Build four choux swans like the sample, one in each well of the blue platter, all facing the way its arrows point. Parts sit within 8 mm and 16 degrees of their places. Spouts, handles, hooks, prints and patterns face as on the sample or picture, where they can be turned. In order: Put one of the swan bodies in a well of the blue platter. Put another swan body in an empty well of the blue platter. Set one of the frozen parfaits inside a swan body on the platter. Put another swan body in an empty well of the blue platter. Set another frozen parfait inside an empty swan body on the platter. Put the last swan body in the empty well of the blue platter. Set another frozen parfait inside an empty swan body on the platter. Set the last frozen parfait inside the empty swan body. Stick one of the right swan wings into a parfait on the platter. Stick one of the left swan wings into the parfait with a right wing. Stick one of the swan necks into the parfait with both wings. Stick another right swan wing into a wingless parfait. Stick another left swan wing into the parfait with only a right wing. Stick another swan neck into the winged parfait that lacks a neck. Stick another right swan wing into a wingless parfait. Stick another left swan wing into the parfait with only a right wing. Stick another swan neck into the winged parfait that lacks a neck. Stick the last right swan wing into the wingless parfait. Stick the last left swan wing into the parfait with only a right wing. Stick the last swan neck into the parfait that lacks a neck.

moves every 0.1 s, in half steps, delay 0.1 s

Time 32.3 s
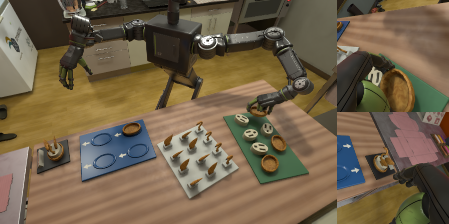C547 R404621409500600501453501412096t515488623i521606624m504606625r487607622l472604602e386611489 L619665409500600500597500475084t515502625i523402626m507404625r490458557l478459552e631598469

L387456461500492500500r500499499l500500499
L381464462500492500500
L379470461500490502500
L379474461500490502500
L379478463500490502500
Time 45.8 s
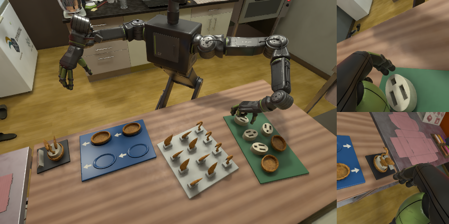C547 R404621409500600501453501412096t515488623i521606624m504606625r487607622l472604602e386611489 L599672402500600500578500437081t515501625i523405625m506405625r490460566l479461560e628600452

Lt500501500l501500500
Lt500501500l500500501
Ll500500501
Lt500496500i500505500m500505500
hold
Lt500496500i500505500m500505500
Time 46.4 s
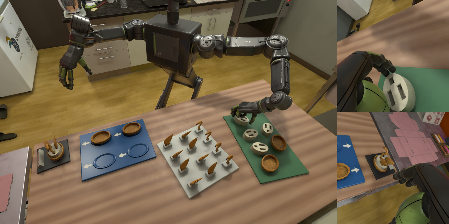C547 R404621409501600501453501412096t515488623i521606624m504606625r487607622l472604602e386611489 L599673402500600500577500437073t515497625i523410625m506409625r490460566l479461560e628600451

Lt500496500i500505500m500505500
Li500505500m500505500
Lt500501500i501500500m500505500
Lt500497500i500501500m500501500l500500499
Lt500491500i500503500m500502499r500499498l500500497
Lt500489500i500504500r500500497l501500497
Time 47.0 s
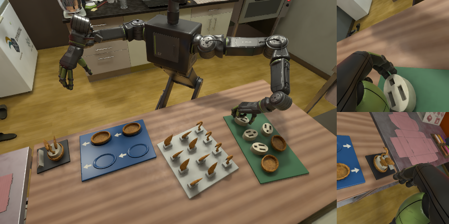C547 R404621409501600501453501412096t515488623i521606624m504606625r487607622l472604602e386611489 L599673402500600500577500437066t515495625i524414625m506415625r490460566l478461559e628600451

Li500505500m500504499r500500497
Lm500505500r500500497l501499497
Lr500500497
Li499505500r500500497l500500498
L500494502r500500497l500500498
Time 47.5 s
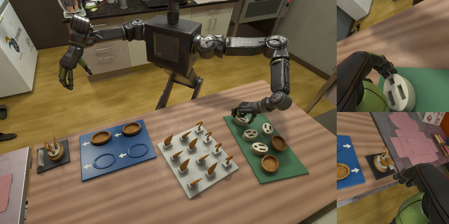C547 R404621409501600501453501412096t515488623i521606624m504606625r487607622l472604602e386611489 L599673402500600500577500437063t515493625i524415625m506415625r490460561l479460555e628600451

L498480502500498500500
L492462501500496500500r500499497l500499498
L472442497500492500500
L447430492500488500500
L417432487500486500500t501491500r499499499l500499499
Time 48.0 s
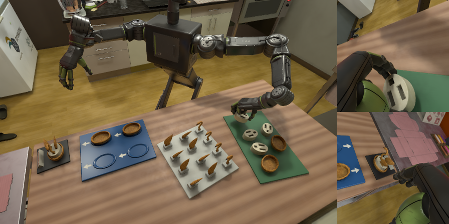C547 R404621409500600501453501412096t515488623i521606624m504606625r487607622l472604602e386611489 L595664401500600500580500440063t515493625i524415625m506415625r490459557l479459552e628599453

L395442483500486500500
L384454481500484502500
L378464479500482502500r500498499
L376472479500480500500
L376480479502480500500
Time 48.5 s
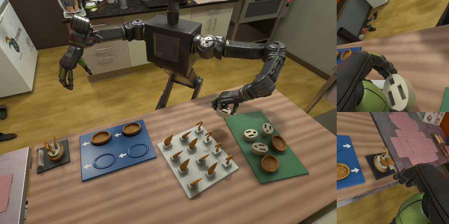C547 R404621409500600501453501412096t515488623i521606624m504606625r487607622l472604602e386611489 L565651396501600500588499453063t515493625i524415625m506415625r490457556l478458551e626604444

L376486479502480502500
L374490479500478502500
L373494481498478502500
L374498479500476502500
L374500479500476502500e420534424
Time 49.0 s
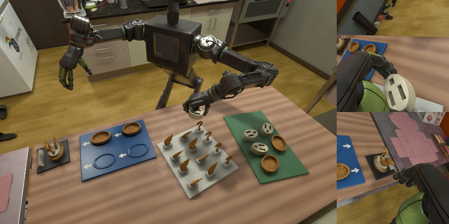C547 R404621409500600501453501412096t515488623i521606624m504606625r487607622l472604602e386611489 L531649390500600500596500471063t515493625i524415625m506415625r490457556l478458551e613619423

L374500479500478500500e413528429
L376500479498478500500
L376504479498476500500
L376506479500476500500
L374506477500476502500
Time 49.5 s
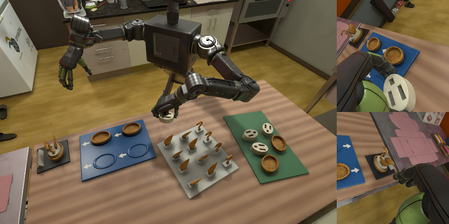C547 R404621409500600501453501412096t515488623i521606624m504606625r487607622l472604602e386611489 L496650384501600500600499492063t515493625i524415625m506415625r490457556l478458551e589627404

L376508477498478502500
L376510477498478500500
L376512477498478500500
L378512478498478500500e386486489
L378516476500480500500
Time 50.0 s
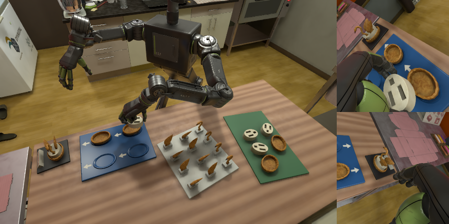C547 R404621409501600501453501412096t515488623i521606624m504606625r487607622l472604602e386611489 L462652378500600500599500513063t515493625i524415625m506415625r490457556l478458551e558628396

L380518476498482500500
L384522477498482500500
L392524478498482500500
L412530482498484500500
L435534486498486502500
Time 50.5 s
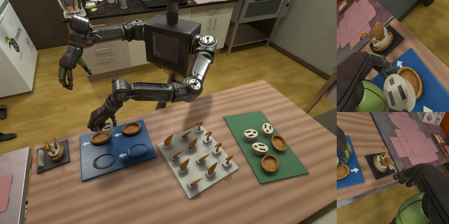C547 R404621409501600501453501412096t515488623i521606624m504606625r487607622l472604602e386611489 L429658373501600501596499529063t515493625i524415625m506415625r490457556l478458551e526624400

L468532488498490502500
L491530492498494500500
L503518494498496500500
L504506499
hold
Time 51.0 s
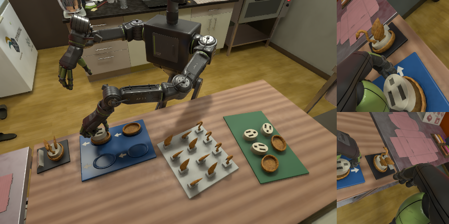C547 R404621409501600501453501412096t515488623i521606624m504606625r487607622l472604602e386611489 L422664371500600500593500536063t515493625i524415625m506415625r490457556l478458551e515625405

hold
hold
hold
L506498501t499491500
L508498499
L508498499
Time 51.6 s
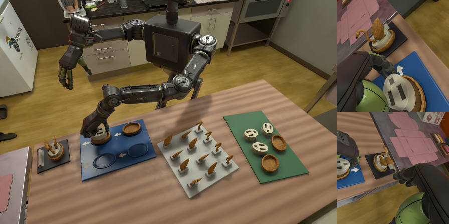C547 R404621409501600501453501412096t515488623i521606624m504606625r487607622l472604602e386611489 L422665371500600500593500535063t515493625i524415625m506415625r490457556l478458551e515626405

hold
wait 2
L504500503
L503502505498498502500t501491500
L503504505
L501504506
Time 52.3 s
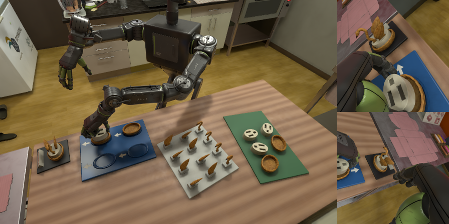C547 R404621409501600501453501412096t515488623i521606624m504606625r487607622l472604602e386611489 L423665371500600499593500536063t514493625i524415625m506415625r490457556l478458551e516626405

L501504504500498500500
L501506504
L502508502
L502508502
L504508501
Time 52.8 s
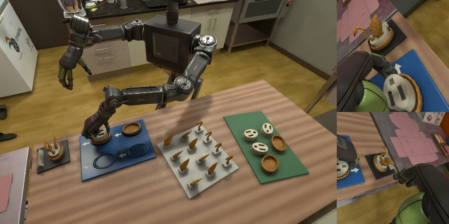C547 R404621409501600501453501412096t515488623i521606624m504606625r487607622l472604602e386611489 L423668371500600499593500537063t515493625i524415625m506415625r490457556l478458551e517628405

L504508501
L504506501
L504504503
L502502502
L502500500t502491500
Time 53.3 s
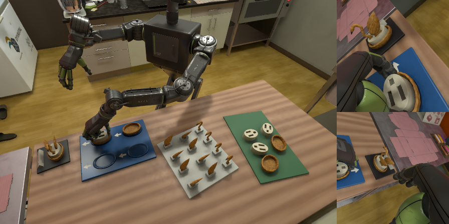C547 R404621409501600501453501412096t515488623i521606624m504606625r487607622l472604602e386611489 L423670371500600499593500537063t515493625i524415625m506415625r490457556l478458551e517629405

L504500501
L504502501
hold
hold
Lt500494500i500503500m500503500
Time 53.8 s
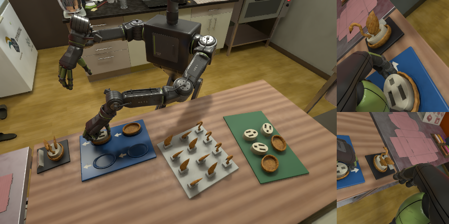C547 R404621409501600501453501412096t515488623i521606624m504606625r487607622l472604602e386611489 L423671371500600499593500537064t516494625i524415625m506415625r490457556l478458551e517629405

Lt500498500i500501500m500501500
L504498503t500501500i500499500m500499500
L504494503t500503500i500496500m500496500
L504478501t500505500i500493500m500493500
L510460500500496500500t500507500i500492500m500491500r500501502l500500503
L543448496500488500500t499504500i500495500m500495500r500502506l500501504e541478477
L579446490500480502500t499501500r500502504l501502506e576486465
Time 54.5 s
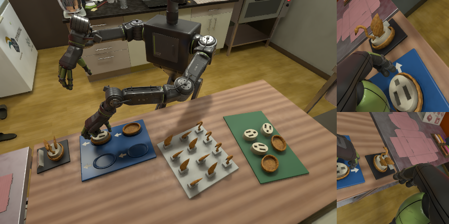C547 R404621409501600501453501412096t515488623i521606624m504606625r487607622l472604602e386611489 L424666371500600499592500539079t516501625i524407626m506406625r490457557l478458553e517628405

L609454483500476502500r500502506e600490464
L623464482500472500500r500501505l500500502
L630472481502468498500l500500502
L630476481502466498500r500500502
L632480482502464500500
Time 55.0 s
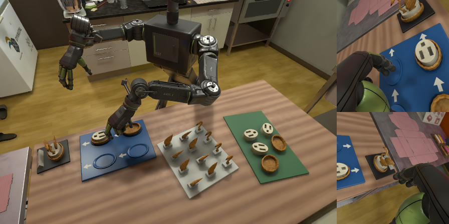C547 R404621409501600501453501412096t515488623i521606624m504606625r487607622l472604602e386611489 L455656366500600499579501562080t515501625i524406626m506406625r490460565l478460558e544625396

L632480482500462500500
L632484482500460498500l501501501
L632486482502460498500e594490517
L632488482502458500500e593488523
L630488481502456500500e588488528
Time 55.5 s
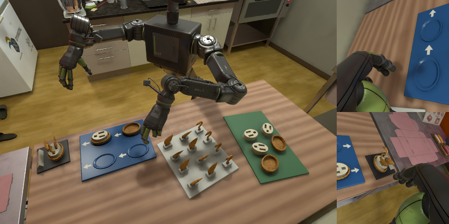C547 R404621409501600501453501412096t515488623i521606624m504606625r487607622l472604602e386611489 L490651360500600499551501586080t515501625i524406626m506406625r490460566l479461560e572625398

L630490481502456498500e578488531
L630490481500456498500e573484534
L630492481500456500500
L630490481500456500500
L627492483502454498500
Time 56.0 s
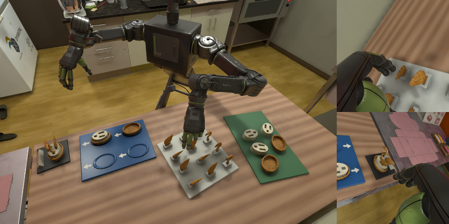C547 R404621409501600501453501412096t515488623i521606624m504606625r487607622l472604602e386611489 L525649354499600499512501599080t515501625i524406626m506406625r490460566l479461560e595621407

L627494483502456498500
L628496481500456500500
L628496481500458500500
L627496483500460500500
L629496483500460500500
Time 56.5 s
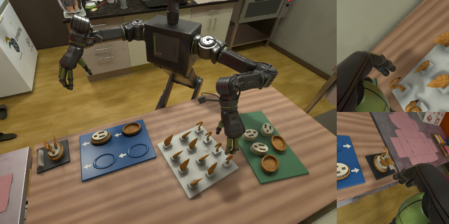C547 R404621409501600501453501412096t515488623i521606624m504606625r487607622l472604602e386611489 L560648348499600500471500596080t515501625i524406626m506406625r490460566l479461560e610618419

L629498483498462498500
L627500483498464498500
L625502482500466500500
L621506484500468500500
L606512487500472500500
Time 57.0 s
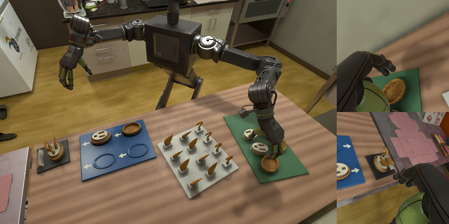C547 R404621409501600501453501412096t515488623i521606624m504606625r487607622l472604602e386611489 L595649342499600500440500580080t515501625i524406626m506406625r490460566l479461560e618614428

L583514489498476500500
L550520493498480498500
L521524498500486498500
L504516501
hold
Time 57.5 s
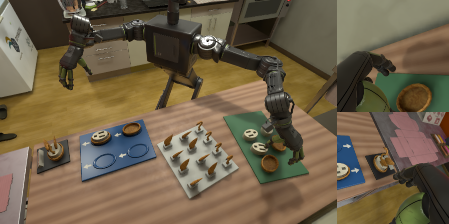C547 R404621409501600501453501412096t515488623i521606624m504606625r487607622l472604602e386611489 L611655340499600500426500567080t515501625i524406626m506406625r490460566l479461560e619614429

hold
L499496504
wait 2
L497496504
L493496505
hold
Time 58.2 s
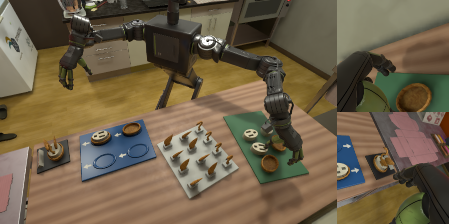C547 R404621409501600501453501412096t515488623i521606624m504606625r487607622l472604602e386611489 L611655340500600500426500568080t515501625i524406626m506406625r490460566l479461560e619614429

hold
hold
L501524504500502500500t500499500m500501500
L503552505500504500500t500494501i500503501m500503500r500500499l500500499
L505562505498504500500t500499500i499500500m500501500r500500501l500499500
L505560505498504500500t500496500i500502500m500502500r500500499l500500499
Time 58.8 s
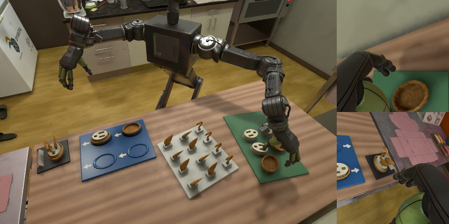C547 R404621409501600501453501412096t515488623i521606624m504606625r487607622l472604602e386611489 L611661340500600500427500569077t515499625i524407626m506407625r490460566l479461560e619615430

L503550505500504500500t500494500i500503500m500503500r500500497l500500497
L501540504t500499500i500502500m500502500r500499500l500500501
L500526502t500499500m500502500r500500501l500500501
L498514502t500503500m500499500r500500502l500500502
Lt500498500m500502500l501500500
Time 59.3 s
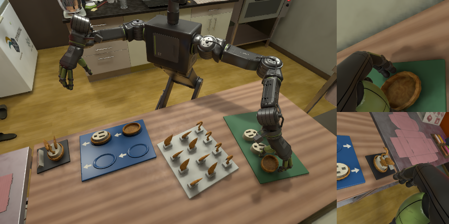C547 R404621409501600501453501412096t515488623i521606624m504606625r487607622l472604602e386611489 L612674341500600500429500570070t515495625i523410626m506410625r490460565l479461559e620615431

Lt500493500i500502500m500504500r500500497l500500498
Ll501500497
Lt500504500i500500499m500498500r500500501l500500501
L500498502r500500502l500500502
Lt500504499i500504500m500500499r500500502
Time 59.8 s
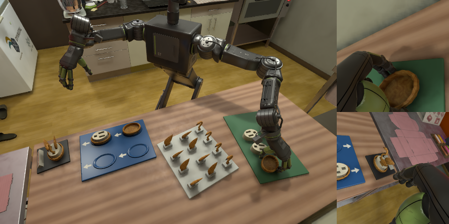C547 R404621409501600501453501412096t515488623i521606624m504606625r487607622l472604602e386611489 L612675341500600500429500570064t515491625i523411626m506412625r490460564l479461558e620615431

Lt500504499i500506500m500500499
Li500506500m500499500
Li500505500m500499501
Li500505500
Li500505500
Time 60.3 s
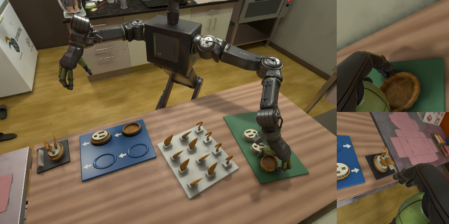C547 R404621409501600501453501412096t515488623i521606624m504606625r487607622l472604602e386611489 L612675341500600500429500570069t515498624i523417625m506410625r490460566l479461559e620616431

Li500505500
Li500505500
Li500501500
Lt500493501m500502500
Lt501488501i500502500m500504500r500500497l500500497
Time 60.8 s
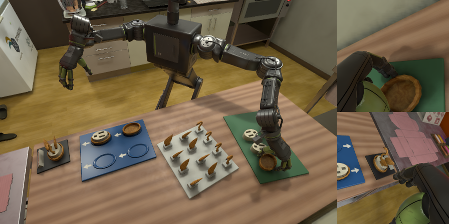C547 R404621409501600501453501412096t515488623i521606624m504606625r487607622l472604602e386611489 L612675341500600500429500570067t515499624i523423625m506411626r490460566l479461559e620616431

Lm500504499l501500497
Li500506499m500503499r500500497
Li499508499m500502500r500500497l501499498
Ll501500498
Lm500501500r500500497l500500498
Lr500500497l500500498
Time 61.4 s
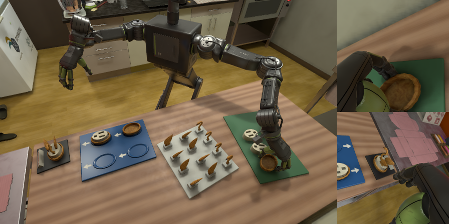C547 R404621409501600501453501412096t515488623i521606624m504606625r487607622l472604602e386611489 L612675340500600500429500570061t515494625i524422625m506416625r490460561l479460555e620616431

L499492504
L497476504r500499498l500499498
L489456504498504500500
L466436506500506500500
L438426507500508500500t501492500m500501500r499499499l500499499
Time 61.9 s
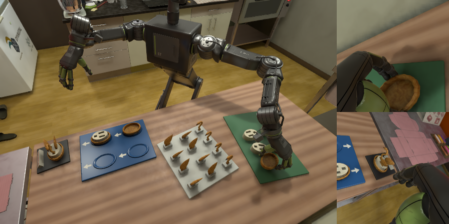C547 R404621409500600501453501412096t515488623i521606624m504606625r487607622l472604602e386611489 L611671341500600499430500571060t515494625i524422625m506416625r491459558l479460552e620615431

L409428510500510500500
L390438512500510500500e480506468
L382448513500510500500i500508499r500499499e471506456
L378456512500512500500
L375462514502512500500
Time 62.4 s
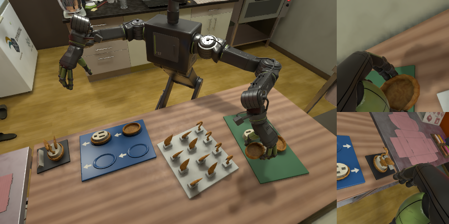C547 R404621409500600501453501412096t515488623i521606624m504606625r487607622l472604602e386611489 L586654343500600499436501577059t515494625i524422625m506417625r490458557l478459551e615616425

L373468513502514500500
L373474513500514500500
L373476515500514500500
L371480515500514500500e425504445
L371484515500514500500e418500448
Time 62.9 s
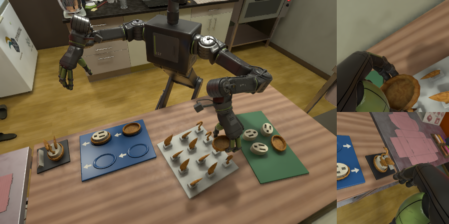C547 R404621409500600501453501412096t515488623i521606624m504606625r487607622l472604602e386611489 L552646347500600500446501584059t515494625i524422625m506417625r490458556l478459551e599619410

L372486513500514500500e413504453
L372490513500516502500e410498459
L369492515500516502500e413480466
L371494515500514500500
L372494513500514500500e403472476
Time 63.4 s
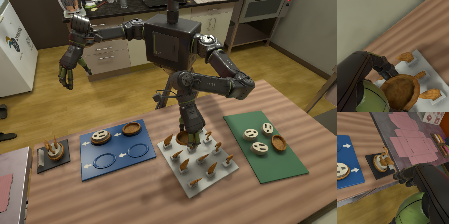C547 R404621409500600501453501412096t515488623i521606624m504606625r487607622l472604602e386611489 L517643350500600499459500591059t515494625i524422625m506417625r490458556l478459551e576617398

L372496513500514500500e399474483
L373496513500514502500e394486491
L373498515500514502500e388494500
Re500500500 L375498514500512502500e389490508
L382498513500510500500e393486517
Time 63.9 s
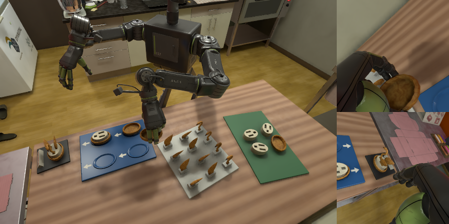C547 R404621409501600501453501412096t515488623i521606624m504606625r487607622l472604602e386611489 L481643354500600500471500596059t515494625i524422625m506417625r490458556l478459551e547613395

L396498511498510500500
L417496509498510502500
L444498506500510502500
L467498504t502493500i498508499r500499499
L487498504498504502500
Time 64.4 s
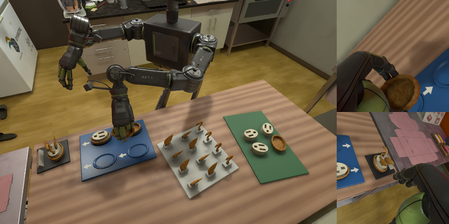C547 R404621409501600501453501412096t515488623i521606624m504606625r487607622l472604602e386611489 L455643356500600500480500598059t515494625i524422625m506417625r490458556l478459551e524610400

L498498502
hold
hold
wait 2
L506498501
L508498501
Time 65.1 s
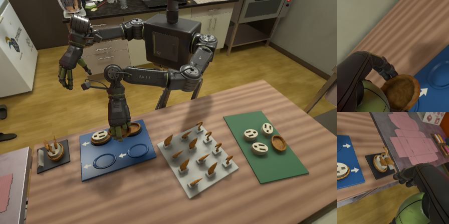C547 R404621409501600501453501412096t515488623i521606624m504606625r487607622l472604602e386611489 L453643356500600499482501598060t516494625i523422625m506417625r490457556l478459551e522610401

hold
L504498501
hold
hold
Lt500492500i500507500 B502497502
B507488508
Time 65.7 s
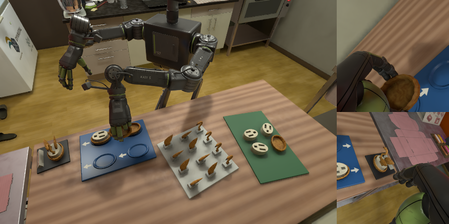C547 R404621409501600501453501412096t515488623i521606624m504606625r487607622l472604602e386611489 L454643356500600499482501598060t516494625i523422625m506417625r490457556l478459551e523610401

B515476515
B523465522
B528457528
B531452531
B532450532
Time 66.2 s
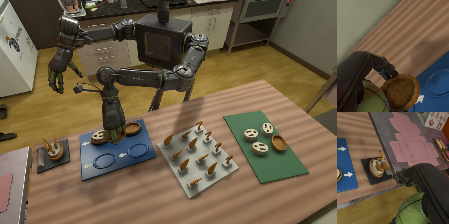C547 R394621401500600501458501409096t515488623i521606624m504606625r487607622l472604602e370611480 L447643352500600499476501597059t515494625i524422626m506417625r490457556l478459551e512610400

B530453530
B526460526
B520469520
B513480514
B505492506
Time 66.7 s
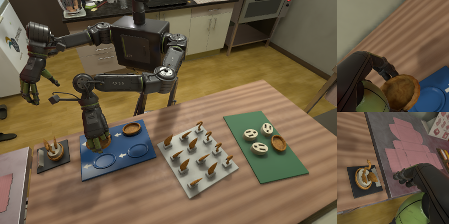C547 R376621385501600501469501405096t515488623i521606624m504606625r487607622l472604602e345610460 L435643342500600499465501594059t515494625i524422626m506417625r490457556l478459551e496610398

hold
hold
hold
hold
hold
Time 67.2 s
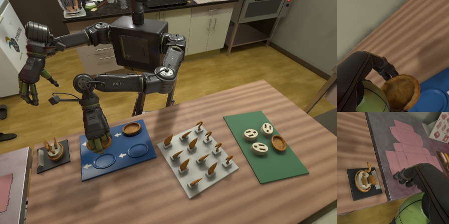C547 R378620385500600501469501405096t515488623i521606624m504606625r487607622l472604602e345610461 L436643342500600499465501594059t515494625i524422626m506417625r490457556l478459551e496610398

hold
hold
hold
hold
L502514502
